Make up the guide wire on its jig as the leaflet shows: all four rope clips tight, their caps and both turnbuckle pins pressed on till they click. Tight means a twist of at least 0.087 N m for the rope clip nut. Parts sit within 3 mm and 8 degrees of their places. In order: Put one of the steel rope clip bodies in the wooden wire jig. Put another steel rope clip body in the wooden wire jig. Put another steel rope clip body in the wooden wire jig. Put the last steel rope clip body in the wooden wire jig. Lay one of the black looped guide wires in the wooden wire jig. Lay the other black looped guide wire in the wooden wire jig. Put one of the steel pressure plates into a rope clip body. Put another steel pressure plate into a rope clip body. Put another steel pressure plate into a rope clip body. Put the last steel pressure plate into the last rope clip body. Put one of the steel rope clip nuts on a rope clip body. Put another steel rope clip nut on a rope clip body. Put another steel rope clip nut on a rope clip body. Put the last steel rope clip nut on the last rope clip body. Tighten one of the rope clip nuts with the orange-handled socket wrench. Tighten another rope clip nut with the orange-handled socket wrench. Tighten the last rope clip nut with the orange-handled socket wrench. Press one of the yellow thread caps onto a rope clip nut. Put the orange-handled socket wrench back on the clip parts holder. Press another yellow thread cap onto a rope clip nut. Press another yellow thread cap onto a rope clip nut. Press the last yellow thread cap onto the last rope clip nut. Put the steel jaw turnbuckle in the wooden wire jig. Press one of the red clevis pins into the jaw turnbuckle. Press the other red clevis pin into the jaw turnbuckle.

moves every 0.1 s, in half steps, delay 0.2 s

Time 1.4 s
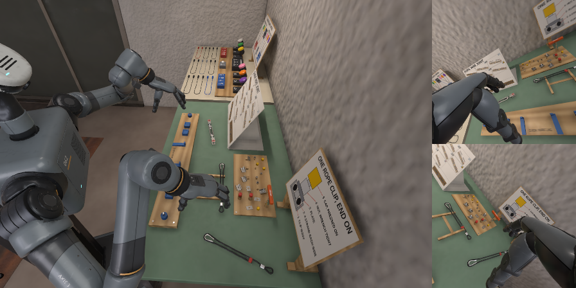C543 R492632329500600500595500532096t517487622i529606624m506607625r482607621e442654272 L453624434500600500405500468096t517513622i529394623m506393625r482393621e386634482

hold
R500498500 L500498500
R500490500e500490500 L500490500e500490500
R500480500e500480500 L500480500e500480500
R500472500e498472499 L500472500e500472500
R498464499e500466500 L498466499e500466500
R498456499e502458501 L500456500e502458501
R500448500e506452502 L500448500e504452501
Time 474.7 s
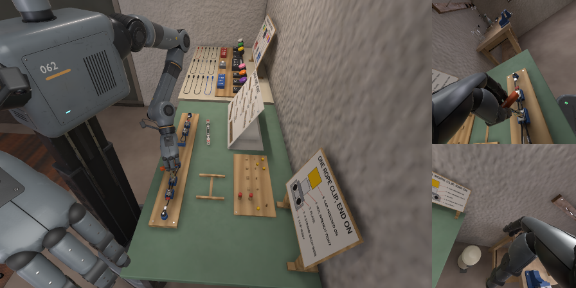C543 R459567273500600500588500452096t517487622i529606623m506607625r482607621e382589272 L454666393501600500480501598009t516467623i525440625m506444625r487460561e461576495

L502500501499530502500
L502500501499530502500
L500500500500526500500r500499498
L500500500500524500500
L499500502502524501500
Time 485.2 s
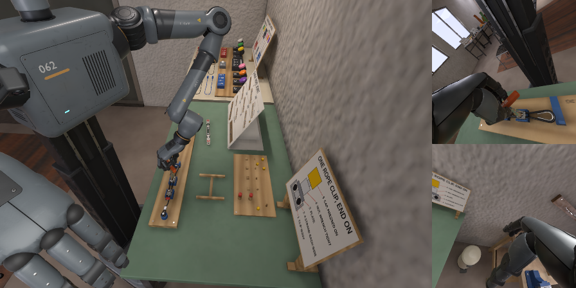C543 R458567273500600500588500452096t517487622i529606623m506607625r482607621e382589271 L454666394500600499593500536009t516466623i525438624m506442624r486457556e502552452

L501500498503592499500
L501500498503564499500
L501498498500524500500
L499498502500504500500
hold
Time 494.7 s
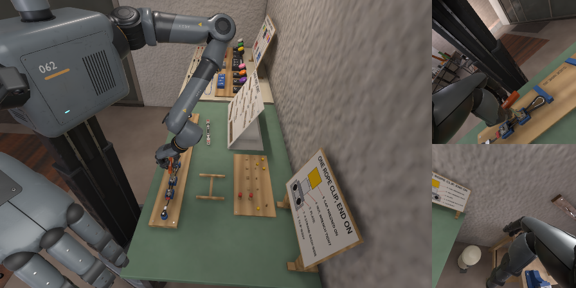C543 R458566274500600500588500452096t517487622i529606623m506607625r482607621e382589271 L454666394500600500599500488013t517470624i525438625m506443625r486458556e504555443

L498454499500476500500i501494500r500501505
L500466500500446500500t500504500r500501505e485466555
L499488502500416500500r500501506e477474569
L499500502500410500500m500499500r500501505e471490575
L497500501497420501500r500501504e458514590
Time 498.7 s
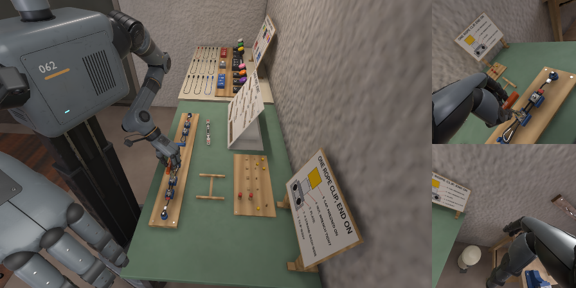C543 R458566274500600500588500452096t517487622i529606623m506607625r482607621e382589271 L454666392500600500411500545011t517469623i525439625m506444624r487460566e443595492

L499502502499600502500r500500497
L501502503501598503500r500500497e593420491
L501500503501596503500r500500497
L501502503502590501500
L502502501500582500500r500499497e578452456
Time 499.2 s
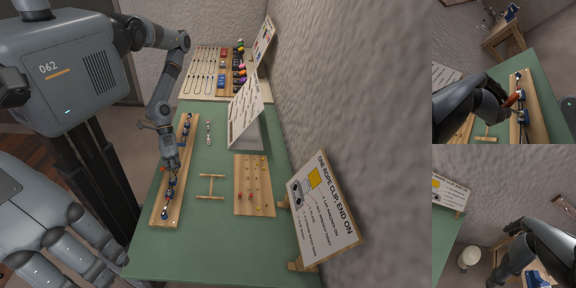C543 R458566274500600500588500452096t517487622i529606623m506607625r482607621e382589271 L454666392501600500482500598009t516467623i525440625m506443624r487460561e467573492

L502500501499560502500e555468462
L501500503501536503500
L499500502502524501500r500499499
L500500500500522500500e525488478
L500500500500522500500
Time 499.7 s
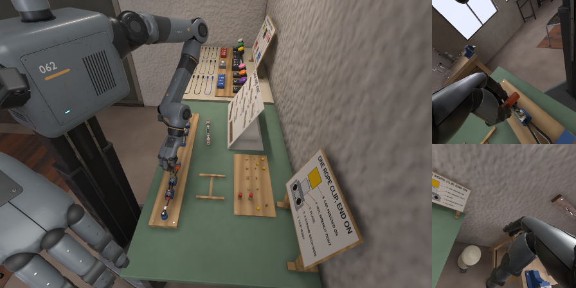C543 R458567273500600500588500452096t517487622i529606623m506607625r482607621e382589271 L454666393500600499535501594009t516467623i525440625m506443624r487459558e480566485

L500500500502524501500e526486476
L500500500502534501500
L498500499500544500500e563458424
L501500498501548498500
L503500499503548499500e563444396
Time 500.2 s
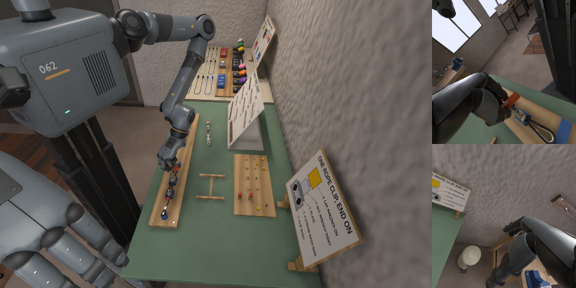C543 R458566274500600500588500452096t517487622i529606623m506607625r482607621e382589271 L453666393500600499560501580009t516467623i525440625m506443624r487458557e491558473

Re499500502 L502500501503546499500e548452400
L502500501503542499500e531468422
L500500500503542499500e516494455
L500500500500544500500
L499500502500552500500
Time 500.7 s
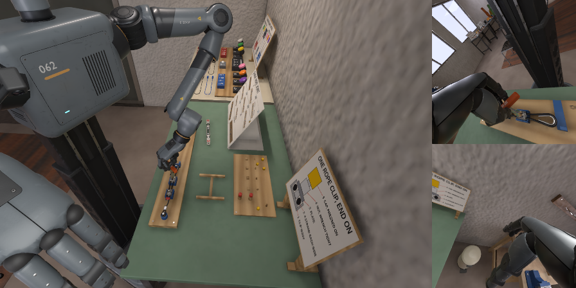C543 R458567273500600500588500452096t517487622i529606623m506607625r482607621e382589272 L454666393500600500588500548009t516467623i525440625m506443624r487458557e502549452

L503500499502564501500
L501500498502582501500
L501500498501588498500
L501500498501558498500
hold
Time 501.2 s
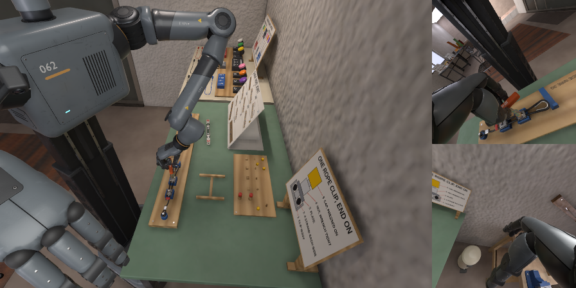C543 R459566274500600500588500452096t517487622i529606623m506607625r482607621e382589271 L454666394500600499599500490009t516467623i525440625m506443624r487458557e505552438

hold
hold
L500500500500488500500t503486496i499510497m500506498r500499499e499496504
L499500497500476500500t501495499i500503499m500502499r500500499
L498498499500478500500t500501500i500499500m500499500r500501500
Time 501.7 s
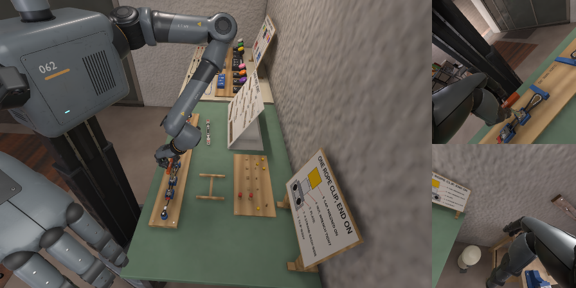C543 R458566274500600500588500452096t517487622i529606623m506607625r482607621e382589271 L454666394500600500597500474009t516467623i525440625m506443624r487458557e505553436

L499500502500486500500t500501500i500498500r500501501
L499500502500490500500t500501500i500498500m500498500
L502494501500490500500t500502500i500498500m500498500
L500472500500486500500t500505500i501494500m500492500r500500501
L498456499498476499500t500508500i501492500m500490500r500501505
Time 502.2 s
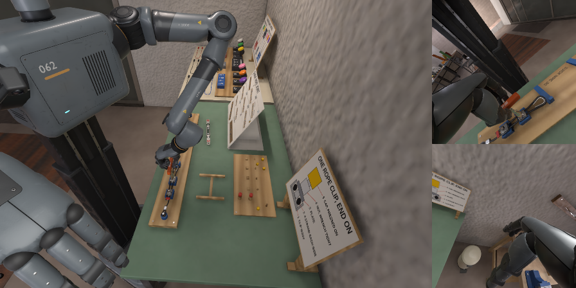C543 R458566274500600500588500452096t517487622i529606623m506607625r482607621e382589272 L454666394500600500599500489013t516469624i525438625m506441625r487458557e504552440

L500468500498446499500t500505500m500492500r500501505e487464554
L499490502500418500500i500497500r500501506e482474565
L499498502500414500500r500500505e477492566
L497500501499426502500t501500500e466520590
Re498498499 L497500498497432501500r500500502e446548616
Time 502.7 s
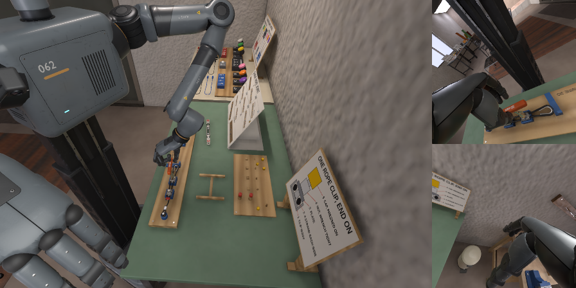C543 R458567273500600500588500452096t517487622i529606623m506607625r482607621e382589272 L454660393501600500596499529029t516476624i526430625m506431625r487460563e502545451

L499502502498436499500i500501499
L499500502498438499500
L500500500498440499500
L500502500498440499500
L502502501498438499500
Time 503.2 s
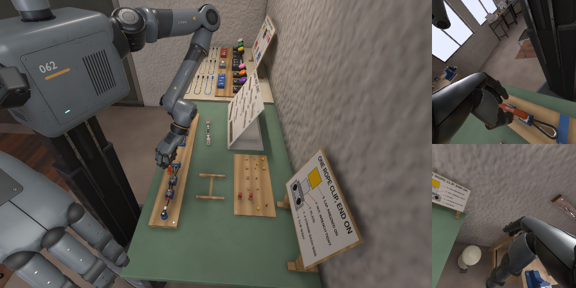C543 R458566274500600500588500452096t517487622i529606623m506607625r482607621e382589271 L454659393500600500560500580029t517476624i526431624m506431625r487460566e489555477

L502502501498438499500
L502502501498436499500
L502502501498428499500
L500502500499418497500
L501504498499408497500e409574523
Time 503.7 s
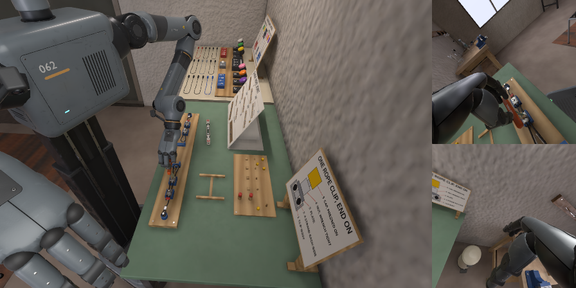C543 R458566274500600500588500452096t517487622i529606623m506607625r482607621e382589271 L454659392499600500507500600029t517476624i526431624m506431625r487460566e470567492

L503502499499402497500
L503502499499398497500
L503500499501396498500
L503500502501396498500e382602449
L501502503501400498500
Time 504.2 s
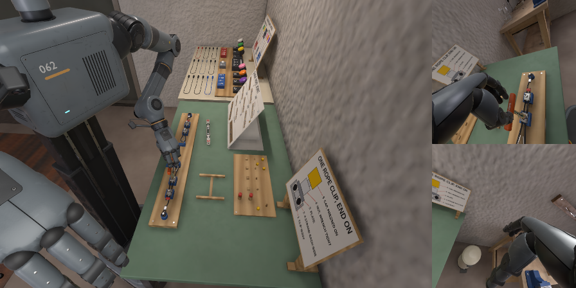C543 R458566274500600500588500452096t517487622i529606623m506607625r482607621e382589271 L454659392499600499430500572029t517476624i526431624m506431625r487460566e445587497

L501522503503426499500
L500544500503460499500
L502538501503484499500
hold
L501502503
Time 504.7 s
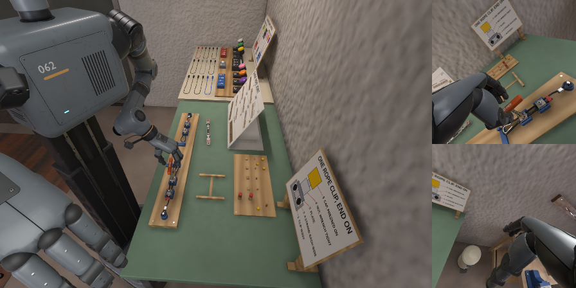C543 R458567273500600500588500452096t517487622i529606623m506607625r482607621e382589271 L455665392500600499400500506029t517476624i526431624m506431625r487460566e421607483

hold
hold
hold
Lt500496500i500503500m500505500
L500500500500502500500t500495500i500504500
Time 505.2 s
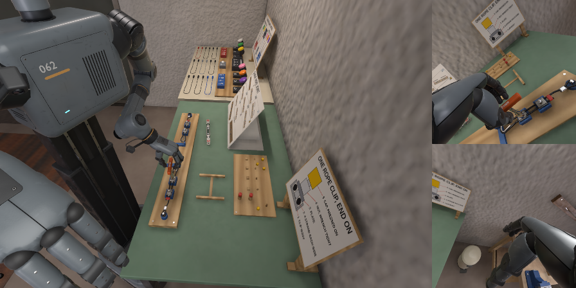C543 R458566274500600500588500452096t517487622i529606623m506607625r482607621e382589271 L455666392500600500400500505029t517476624i526431624m506431625r487460566e420607483

L500500500500506500500m500505500e514496507
L500500500500512500500t500496500i500504500m500505500
L500500500500518500500t500496500i500504500m500505500
L500500500500524500500t500496500i500504500m500505500
L500500500500532500500t500496500i500504500m500505500
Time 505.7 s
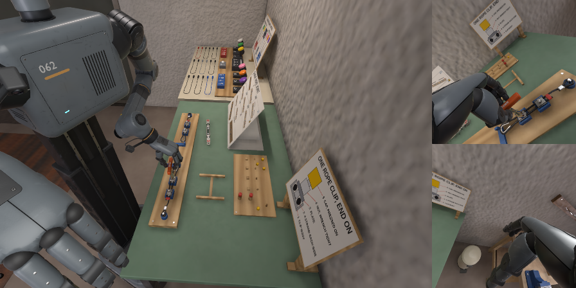C543 R458566273500600500588500452096t517487622i529606623m506607625r482607621e382589271 L455666392500600500400500510019t517471624i525435624m506436625r487460566e423606484

L500500500500536500500t500501500i500504500m500505500
L499504502500538500500i500499500m500506500
L499506502500544500500t500489497i500504499m500504498r500500499
L500506500499564502500t502477492i499509497m500506496r500500497e575444532
L500504500499582502500t503469488i499515495m500509494
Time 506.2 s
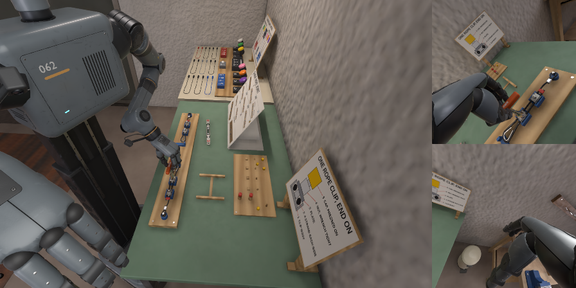C543 R458566274500600500588500452096t517487622i529606623m506607625r482607621e382589271 L455666392500600500408500538012t517470624i525439625m506444625r487460566e431600490

L499502502500576500500t503472488i499515494m500511494r500500497
L501502503500560500500t503473489i499516494r500500497
L499502502499550502500e556456499
L499500502499542502500r500500497
L500502500502530501500
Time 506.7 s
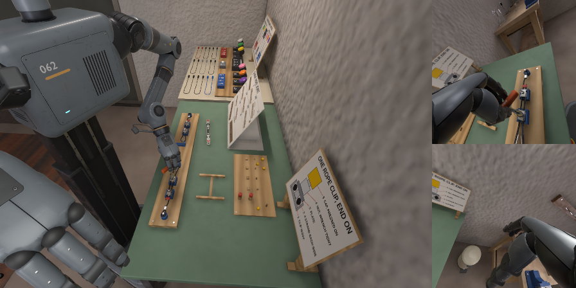C543 R459566274500600500588500452096t517487622i529606623m506607625r482607621e382589271 L454666392501600500447501585009t517466623i525438625m506444624r487460562e450585496

L500502500502520501500r500499497
L499500502500514500500
L500500500500496500500
L501500498500490500500r500499498
hold
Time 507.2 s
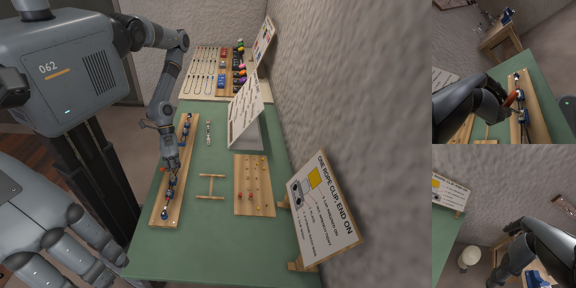C543 R458567273500600500588500452096t517487622i529606623m506607625r482607621e382589271 L454666393501600500471500596009t517466623i525438625m506444624r487459558e458579495

hold
L500500500
Lt502483494i499509497m500507496
Lt500497499i500502499m500501499
Lt500501500i500499500m500499500
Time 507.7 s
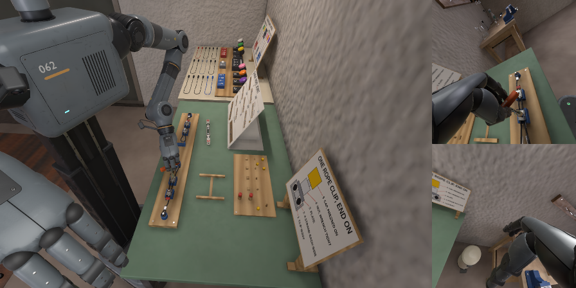C543 R458566273500600500588500452096t517487622i529606623m506607625r482607621e382589271 L454666392500600500467500594009t517466623i525438625m506444624r487458556e457580495

Lt500501500i500499500m500499500
Lt500502500i500498500m500498500
Lt500502500i500498500m500498500
Lt500505500i501495500m500492500r500501503
Lr500501505
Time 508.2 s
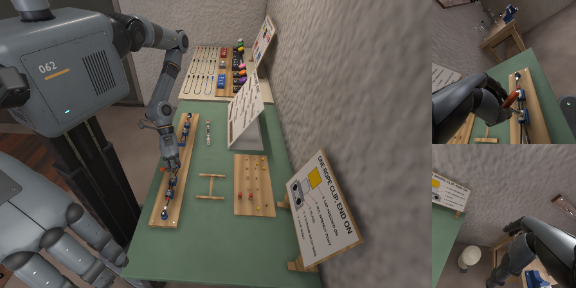C543 R458566273500600500588500452096t517487622i529606623m506607625r482607621e382589271 L454666392500600500467500594015t517469623i525435625m506441624r487458556e457580495

Lt500503500i500498500r500501505
Li500501500r500501506
Lr500501505
Lr500500504
hold
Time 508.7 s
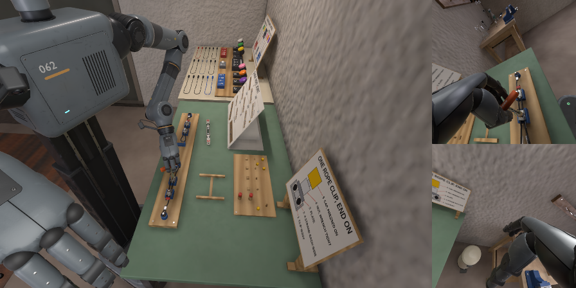C543 R458566273500600500588500452096t517487622i529606623m506607625r482607621e382589271 L454666392501600500467500594024t517473623i525433625m506434624r487460564e457580495

L500498500r500500501
hold
L500498500
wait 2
Lt500499500i500502500m500501500
L500500500500502500500t500495500i500505500m500505500
L500500500500506500500
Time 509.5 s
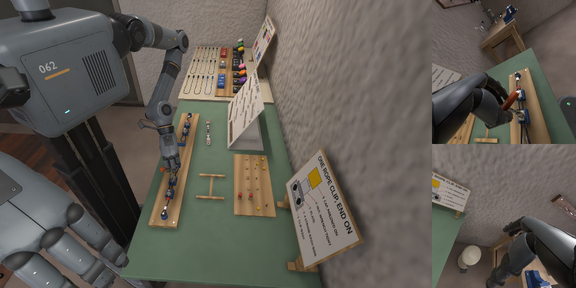C543 R458566273500600500588500452096t517487622i529606623m506607625r482607621e382589271 L454666392500600500467500594024t517473623i525433625m506433624r487460566e457579495

L499500502500510500500t500496500i500505500m500505500
L499500502500518500500i500501500m500505500
L500500500500524500500t500501500m500505500
L500500500502532501500m500505500
L499500502502538501500m500505500
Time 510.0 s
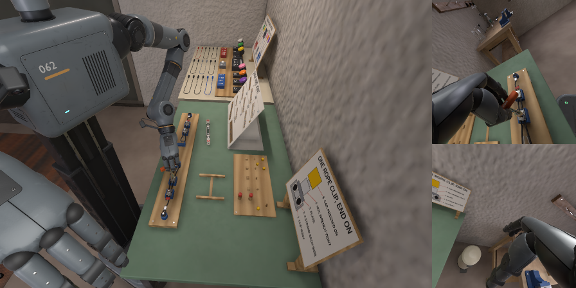C543 R458566273500600500588500452096t517487622i529606623m506607625r482607621e382589271 L454666392501600500477500597015t517470624i525437625m506441625r487460566e461577495

L500504500500540500500m500505500
L501506503500538500500t499494499i500504499m500502499
L501506503502538501500t500483495i499510497m500505496r500500498
L501504503502540501500t502473490i499515495m500509494r500500497
L501502503500540500500t502471489i499517494m500511494
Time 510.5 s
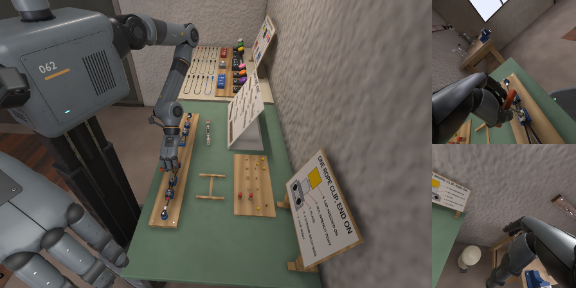C543 R458566273500600500588500452096t517487622i529606623m506607625r482607621e382589271 L454666392501600500511500599014t518472624i525435625m506447624r487460566e473570489

L501502503500536500500r500500497
L499502502502528501500i499517494r500500497
L499502502502520501500
L499502502502514501500r500500497
L499502502502514501500
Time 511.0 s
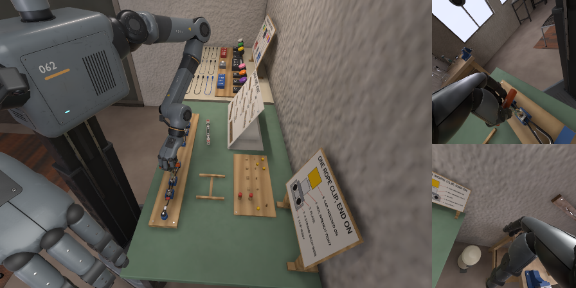C543 R458567273500600500588500452096t517487622i529606623m506607625r482607621e382589271 L454667393501600500541500591011t518469623i525436625m506447623r487460562e484564481

L499502502500514500500
L500502500500514500500r500499498
L500502500500514500500
L499502502502514501500
L499502502502512501500r500499499
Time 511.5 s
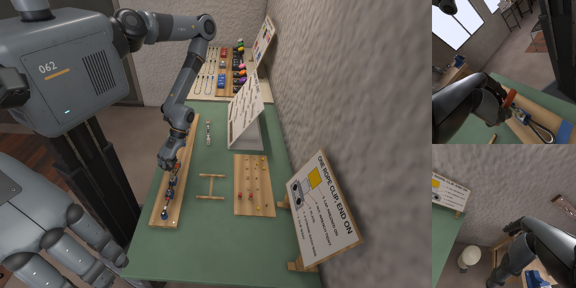C543 R458566273500600500588500452096t517487622i529606623m506607625r482607621e382589271 L454667393500600499552500585011t518469623i525436625m506447623r487459558e489560476

L500502500501512498500
L499502502501514498500
L499502502500516500500
L500502500500526500500
L500502500502534501500
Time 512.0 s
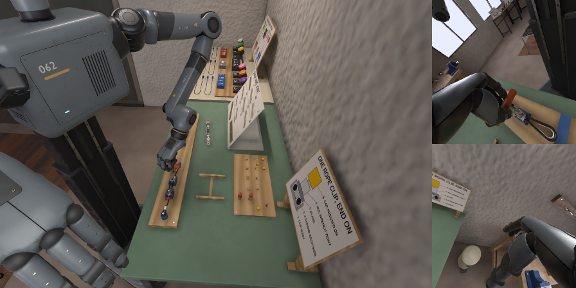C543 R458566273500600500588500452096t517487622i529606623m506607625r482607621e382589271 L454667393501600500562500579011t518469623i525436625m506447623r487458557e494556469

L500502500502528501500
L502502501500520500500
L499500502500516500500
L498500503501514498500
L499502502503514499500
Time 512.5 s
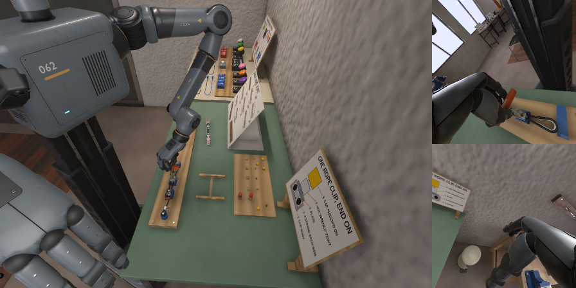C543 R458567273500600500588500452096t517487622i529606623m506607625r482607621e382589271 L454667393500600499577500563011t518469623i525436625m506447623r487458557e502548453

L500500500502514501500
L500502500500518500500
L498502499500520500500
L503502499501520498500m500509495r500499499e505480450
L502502501501524498500e501504491
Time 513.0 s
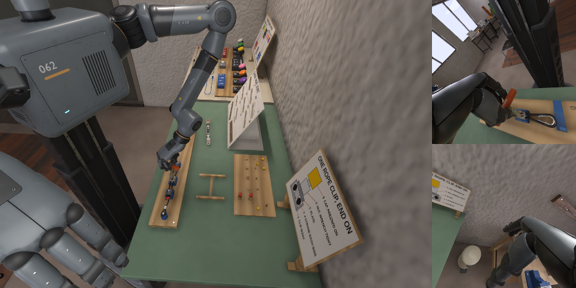C543 R458567273500600500588500452096t517487622i529606623m506607625r482607621e382589271 L454667393500600500585500553011t518469623i525436625m506447623r487458557e504543440

L495500504502534501500
L497500505501536503500
L501500503502528501500
L499500502502520501500
L499500502500516500500
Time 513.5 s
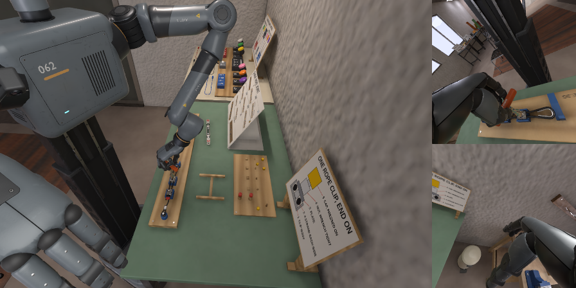C543 R458567273500600500588500452096t517487622i529606623m506607625r482607621e382589271 L454667393500600499595500530011t518469623i525436625m506447623r486457556e504545440

L499500502500514500500
L499500502501514498500
L499500502501518498500
L501500503500528500500
L501500503502532501500t499473489i498519493m500507496
